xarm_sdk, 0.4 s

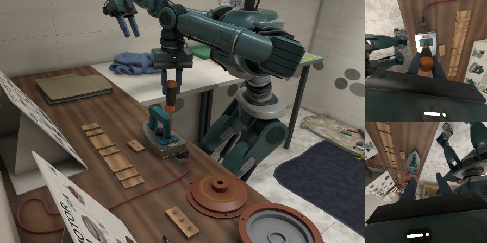R 474 9 316, -33 44 -83, -60 -78 -17, 50. L 371 326 220, 0 0 -100, 100 10 0, 28. Base. Camera 494 1134 558, -17 -86 -48, -98 17 4
right.set_servo_cartesian([474.3, 8.7, 316.0, -168.4, 31.7, -31.6])
right.set_gripper_position(387)
left.set_servo_cartesian([371.3, 325.8, 219.5, 179.8, -0.1, 95.5])
left.set_gripper_position(220)
base.move(0.0, 0.0, 0.0)

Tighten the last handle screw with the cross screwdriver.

right.set_servo_cartesian([475.0, 9.2, 315.4, -168.4, 31.7, -31.7])
left.set_servo_cartesian([371.4, 324.2, 215.4, 180.1, -0.2, 45.7])
left.set_gripper_position(62)
base.move(0.0, 0.2, 0.0)
